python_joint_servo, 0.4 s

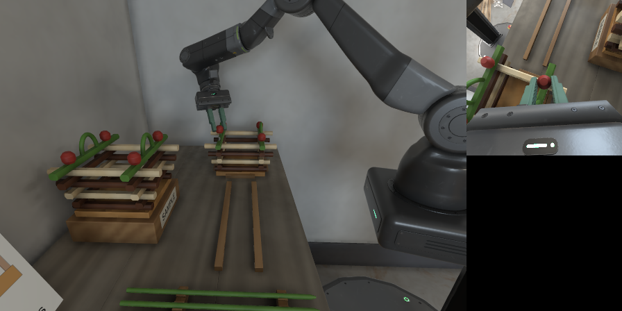R joints 11 60 46 21 102 -143, 629 -88 171, -38 43 -82, 75 66 0, 25. Torso joints 428. Base. Camera 331 597 397, 31 -86 -40, -94 -34 -1
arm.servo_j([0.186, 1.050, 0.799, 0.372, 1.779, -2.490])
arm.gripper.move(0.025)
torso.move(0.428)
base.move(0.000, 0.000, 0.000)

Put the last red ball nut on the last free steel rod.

arm.servo_j([0.183, 1.057, 0.803, 0.372, 1.768, -2.492])
arm.gripper.move(0.014)
